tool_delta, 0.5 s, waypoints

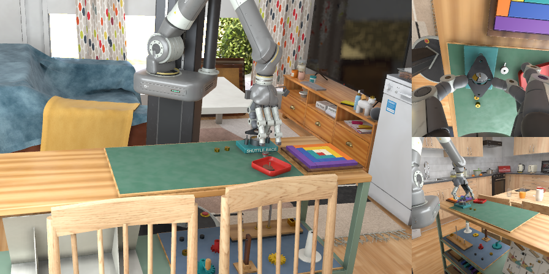R 224 576 1648, 0 100 0, 32 0 -95, 48, tips 0 -37 160, 30 95 176, 0 34 160, -30 95 176. Base. Camera 1494, 2 35 94, 100 -6 0

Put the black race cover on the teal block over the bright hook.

R500499508501499500485t500517493i500500500m500475489r500500500 B500500500
